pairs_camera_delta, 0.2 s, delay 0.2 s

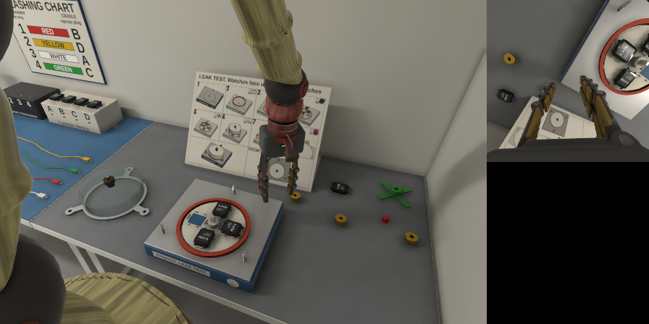R 86 68 747, 1 79 61, -98 12 -14, 54. Base. Camera 1393, -3 -79 -61

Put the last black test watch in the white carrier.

position x=+101 y=-11 z=+25 rotation rx=-0.2 ry=-18.3 rz=-15.5 | base forward=+0 left=+0 turn_left=+0.0
